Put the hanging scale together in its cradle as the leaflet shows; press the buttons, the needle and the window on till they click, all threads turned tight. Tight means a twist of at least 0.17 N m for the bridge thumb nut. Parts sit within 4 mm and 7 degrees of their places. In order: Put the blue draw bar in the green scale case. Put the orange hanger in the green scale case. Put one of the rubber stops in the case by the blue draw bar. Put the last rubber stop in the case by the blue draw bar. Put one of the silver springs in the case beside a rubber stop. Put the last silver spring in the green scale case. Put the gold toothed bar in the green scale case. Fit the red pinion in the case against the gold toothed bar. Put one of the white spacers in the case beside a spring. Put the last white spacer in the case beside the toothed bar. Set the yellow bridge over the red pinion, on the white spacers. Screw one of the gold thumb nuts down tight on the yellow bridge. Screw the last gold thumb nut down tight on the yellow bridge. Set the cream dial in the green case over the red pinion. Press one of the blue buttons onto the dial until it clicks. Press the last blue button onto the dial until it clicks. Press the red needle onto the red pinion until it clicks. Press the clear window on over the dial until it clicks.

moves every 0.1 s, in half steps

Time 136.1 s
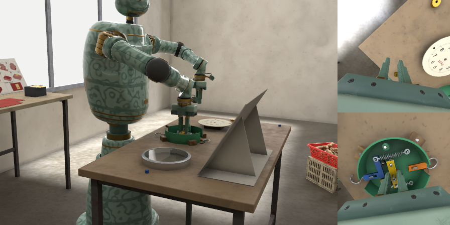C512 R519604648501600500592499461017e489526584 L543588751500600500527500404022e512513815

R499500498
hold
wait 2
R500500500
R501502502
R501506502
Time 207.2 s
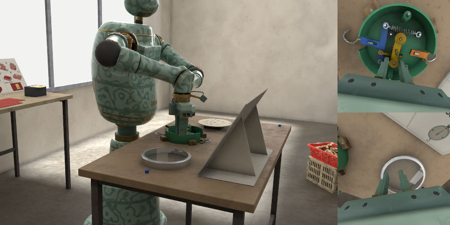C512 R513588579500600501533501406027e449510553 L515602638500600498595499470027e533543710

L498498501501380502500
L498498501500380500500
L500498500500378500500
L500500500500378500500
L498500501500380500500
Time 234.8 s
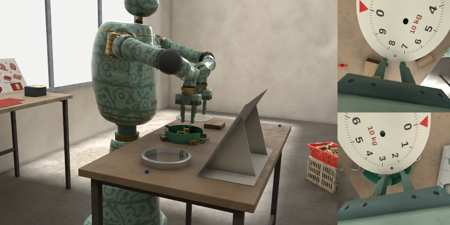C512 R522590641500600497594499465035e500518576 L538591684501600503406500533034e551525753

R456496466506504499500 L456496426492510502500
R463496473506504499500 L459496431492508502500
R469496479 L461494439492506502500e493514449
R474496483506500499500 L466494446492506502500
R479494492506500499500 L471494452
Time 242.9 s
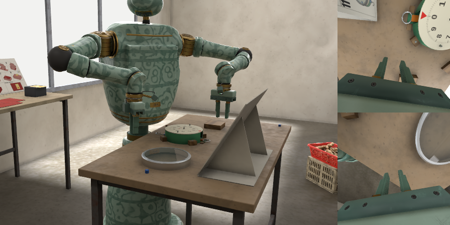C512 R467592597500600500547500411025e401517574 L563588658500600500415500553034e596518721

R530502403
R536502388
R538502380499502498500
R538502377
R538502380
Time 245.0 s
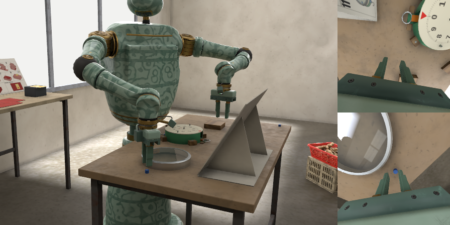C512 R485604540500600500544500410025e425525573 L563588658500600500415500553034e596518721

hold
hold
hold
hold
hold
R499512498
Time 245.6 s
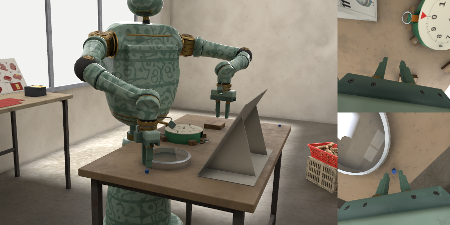C512 R485605538500600500544500410025e425525573 L563588658500600500415500553034e596518721

R499524498
R500526500
R500520500
hold
R500502500
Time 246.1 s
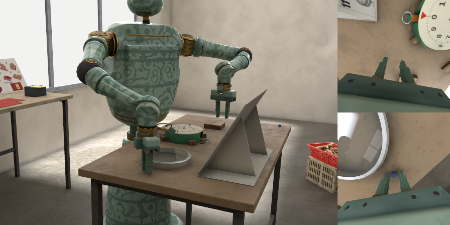C512 R484610538500600500544500410025e427528574 L563588658500600500415500553034e596518721

hold
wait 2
R499498503499502498475
hold
R498500501500500500500
hold
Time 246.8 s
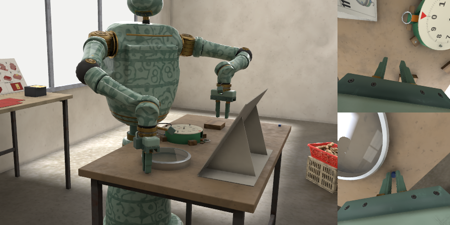C512 R484610538500600500544500410013e426528574 L563588658500600500415500553034e596518721

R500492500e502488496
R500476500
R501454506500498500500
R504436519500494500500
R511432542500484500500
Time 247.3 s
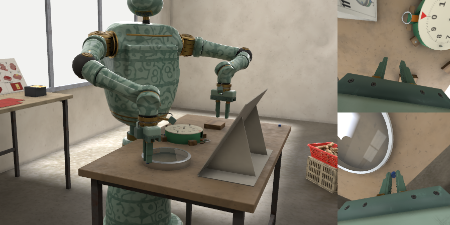C512 R485602540501600500546499411013e424523572 L563588658500600500415500553034e596518721

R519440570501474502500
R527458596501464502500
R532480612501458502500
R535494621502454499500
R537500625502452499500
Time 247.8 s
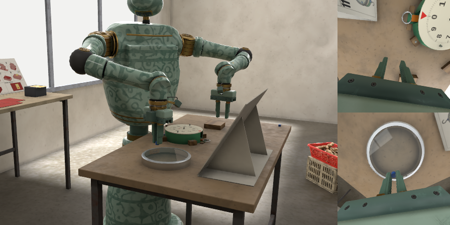C512 R493592568501600499575499433013e421519571 L563588658500600500415500553034e596518721

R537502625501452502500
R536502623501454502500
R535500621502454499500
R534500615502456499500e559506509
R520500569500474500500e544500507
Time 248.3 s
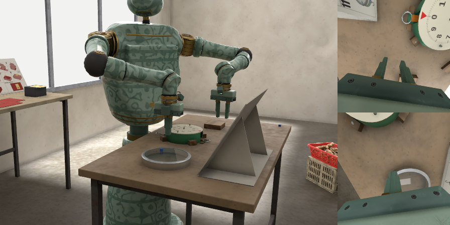C512 R502593597501600500594499466000e434521573 L563588658500600500415500553034e596518721

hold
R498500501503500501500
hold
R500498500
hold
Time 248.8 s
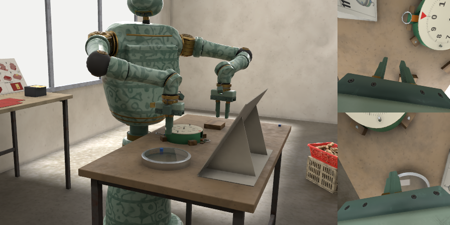C512 R503593600500600500595500470000e436521573 L563588658500600500415500553034e596518721

R500500500500500500526
R495502491500510500500
R490504480500522500500
R487504463500540500500
R483508447500556500500
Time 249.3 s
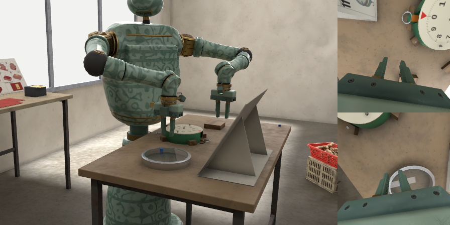C512 R501594594500600501587500450026e434520573 L563588658500600500415500553034e596518721

R480510440498566501500
R480512440498566501500
R483510445498558501500
R485510455499548498500
R489508469499534498500
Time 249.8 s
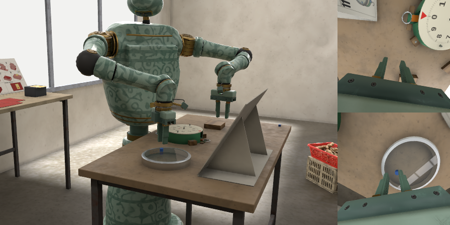C512 R496597580500600500550500413026e427520572 L563588658500600500415500553034e596518721

R493508481500520500500
R498506492500510500500
hold
hold
hold
hold
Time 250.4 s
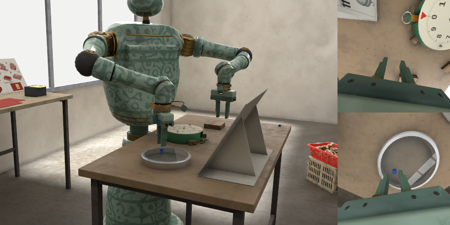C512 R496598578500600500544500410026e426520572 L563588658500600500415500553034e596518721

R499512498
R499524498
R499526498
R500520500
R500510500
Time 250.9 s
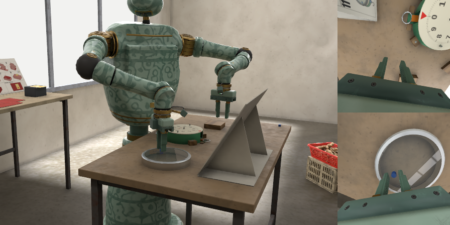C512 R496603578500600500544500410026e427523572 L563588658500600500415500553034e596518721

hold
hold
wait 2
R500500500498500501474
hold
hold
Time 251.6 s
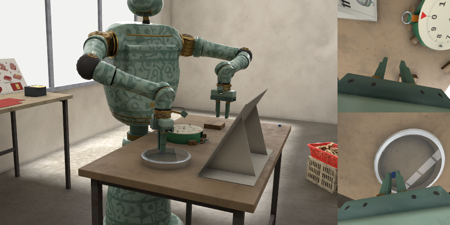C512 R496603577500600500544500410013e427523572 L563588658500600500415500553034e596518721

R498498501
R499492503
R499478503
R504464514500494500500
R511456533502488499500
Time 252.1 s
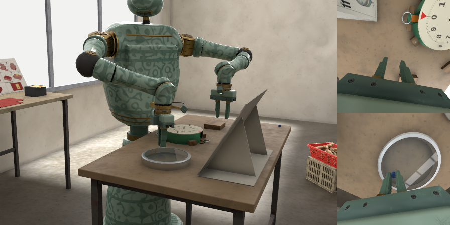C512 R496598579500600500547500411013e427521572 L563588658500600500415500553034e596518721

R518460557500478500500
R525472585501468502500
R529484604501460502500
R533492611502458499500
R532498609502460499500
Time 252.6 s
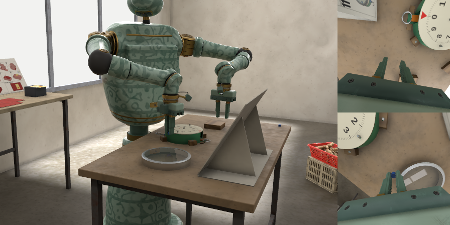C512 R504593604500600500572500431013e438519573 L563588658500600500415500553034e596518721

R530500605502460499500
R527502596502464499500
R523502582500470500500
R519502568500474500500
R517502555502478499500
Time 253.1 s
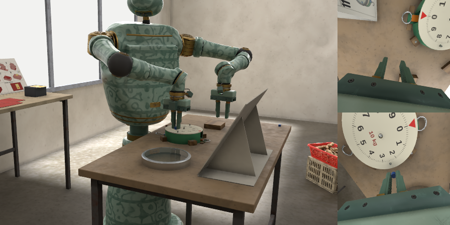C512 R510593625500600500588500453013e455522579 L563588658500600500415500553034e596518721

R512504539503486501500
R507506524500492500500
R503504512500496500500
hold
hold
hold
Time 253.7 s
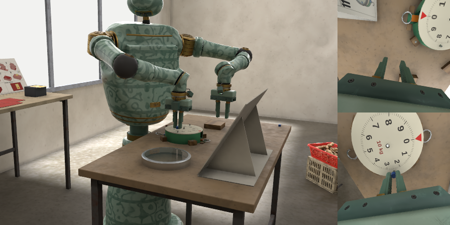C512 R512594631500600501591500459013e459523582 L563588658500600500415500553034e596518721

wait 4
R500502500
R500508500
R500510500499498498500
R500510500
R498510501
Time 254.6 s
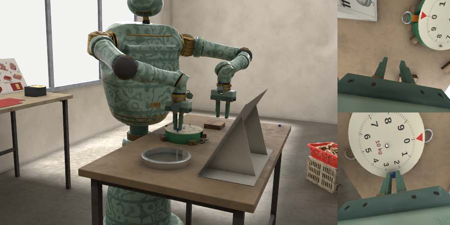C512 R512596631501600501592500460013e459525582 L563588658500600500415500553034e596518721

R498512501
R498512501
R498512501
R498512501
R498516501
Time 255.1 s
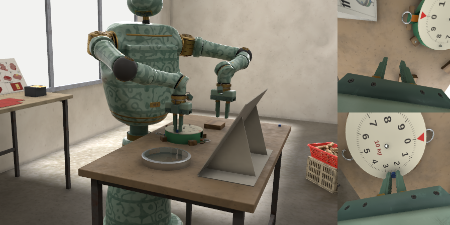C512 R512598631501600500592499460013e459526583 L563587658500600500415500553034e596518721

R498522501
R498526501
R500500500
hold
hold
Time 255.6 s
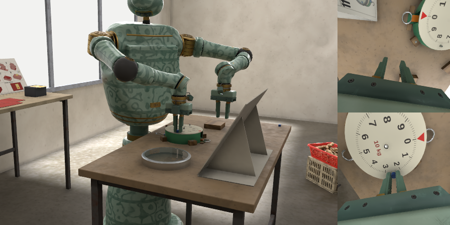C512 R512598631500600501592500460013e459526583 L563588658500600500415500553034e596518721

hold
hold
hold
R498498501500500500510 L500500500500500500491
hold
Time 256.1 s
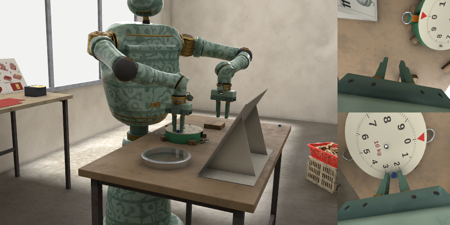C512 R512598631501600501592500460023e459526583 L563588658500600500415500553025e596518721

R497498499
hold
R498496501 L502500503500498500500
R498484501 L513500511500494500500
R495474499 L529500522500488500500
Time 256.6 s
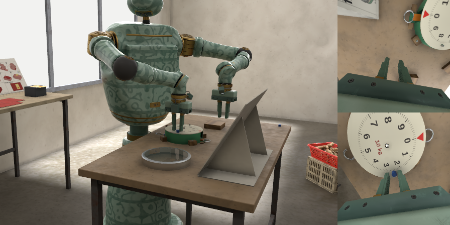C512 R512596631501600501592500460023e459525582 L565588659500600500414500551025e596518723

R478472494 L549502536500478500500
R458474488500498500500 L568504548500470500500
R438478481501494502500 L585506561500464500500
R426480477499494503500 L597506568500458500500
R425482475499494503500 L604506573500456500500
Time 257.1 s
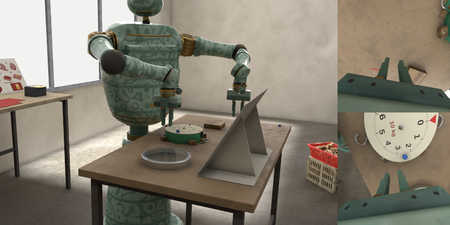C512 R499591627500600501593500463023e449519576 L584589672500600500403500525025e594514742

R434484479 L606506572499456498500
R445488482500496500500 L607506574502456499500
R457492486500496500500 L605506575502456499500
R471494490 L607506574499454498500
R483496494499498503500 L607506574499454498500
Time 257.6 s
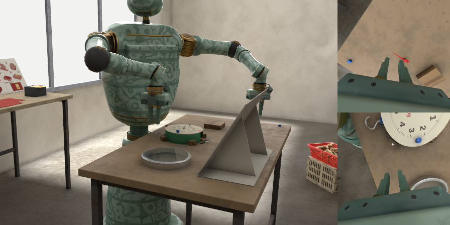C512 R486587622501600501594500466023e435517572 L616591693500600499402500480025e589510755

R492498498 L607506574500456500500
L606508572502456499500
L605508570502456499500
L597510565499458498500
L585520556499464498500
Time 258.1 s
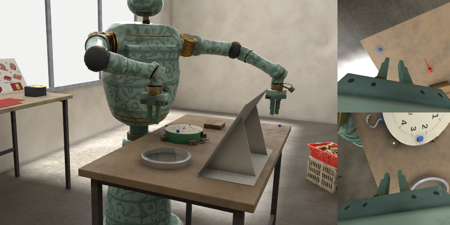C512 R485587622500600500594500467023e435516572 L643594712499600499417499444025e589511754

L569532545501472497500
L544542527502482499500e515520459
L523546514502490499500
L509536504
L501524502
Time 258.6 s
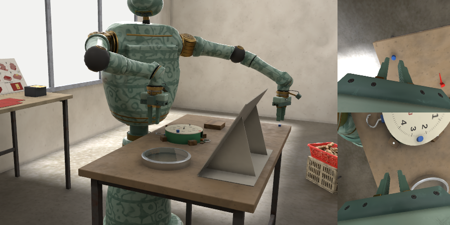C512 R485587622500600500594501467023e435516572 L652604718499600500425500434025e592516745

L499510498
hold
hold
hold
hold
L500512500
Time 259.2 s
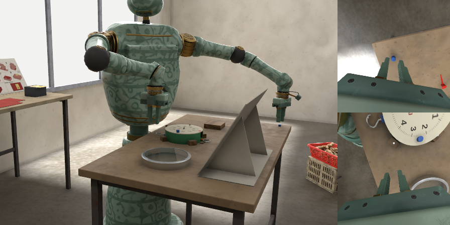C512 R485587622500600500594501467023e435516572 L652605718500600500425500434025e592517745

L499524503
L499526503
L499520503
hold
L499502498
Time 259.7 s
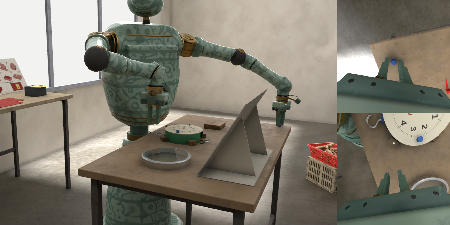C512 R485587622500600500594501467023e435516572 L651610718500600500425500434025e593520742

L500500500
hold
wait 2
L498498501499500498475
hold
L500498500500500500500
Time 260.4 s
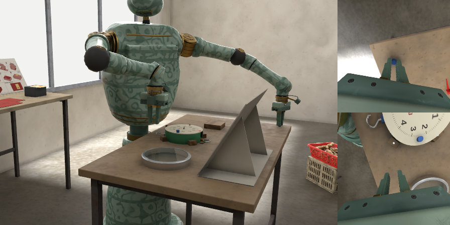C512 R485587622500600500594501467023e435516572 L651610718501600500425500434013e593520743

hold
L499492498
L498476501
L498456501
L498438501
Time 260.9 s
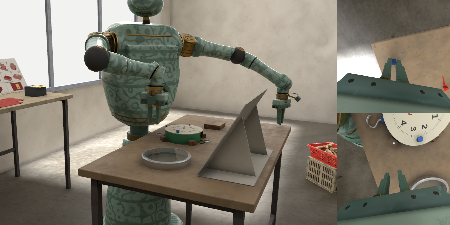C512 R485587622499600500594501467023e435516572 L651607718500600500425500434013e592517745

L498434501
L498440501
L498452501
L500468500
L500482500
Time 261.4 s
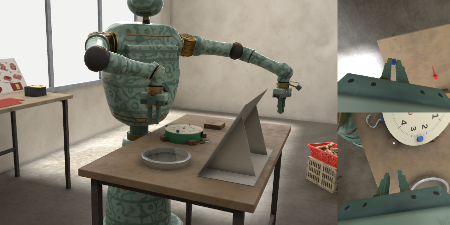C512 R485587622500600500594501467023e435516572 L651592718501600500425500434013e591512751

hold
hold
hold
B500496503
B500485513
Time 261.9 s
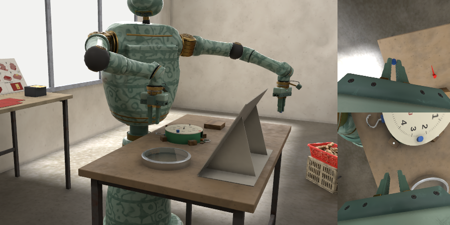C512 R485587622499600500594501467023e435516572 L651591718500600500425500434013e590512751

B500471527
B500458538
B500453542
B500454541
B500462535
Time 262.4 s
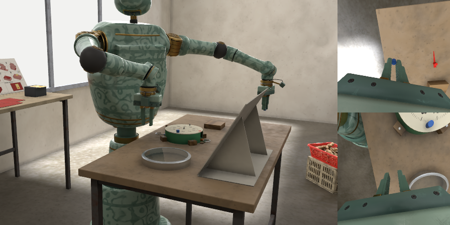C512 R479587614500600500597500478023e435516557 L633590729501600500433500426013e566512755

B500476523
B500490509
hold
hold
hold
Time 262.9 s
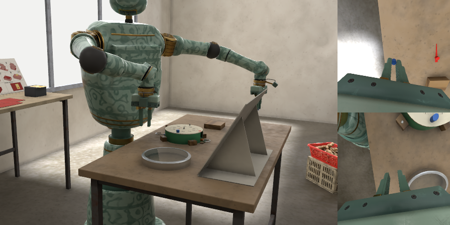C512 R477587610499600500599501483023e435516552 L624591733500600500437500422013e558512755

hold
L485498490500508500500
L473500481500516500500
L453500468500528500500
L436500455500538500500
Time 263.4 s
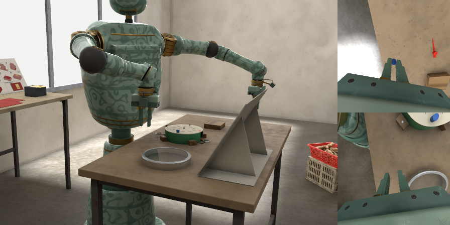C512 R477587610499600500599501483023e435516552 L618591729501600500429500430013e556510758

L419500441500548500500
L406502433499556503500
L399502428499562503500
L396502427500564500500
L396502427500562500500
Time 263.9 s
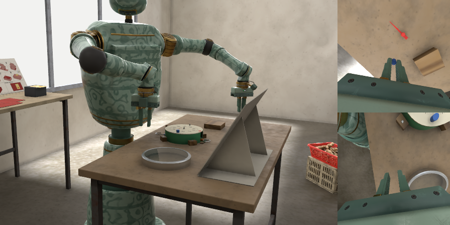C512 R477587610499600500599501483023e435516552 L594591712501600500403501474013e552508764

L397502424499562503500
L397500424499562503500
L398502426501562502500
L398502426500562500500
L399502425498562501500
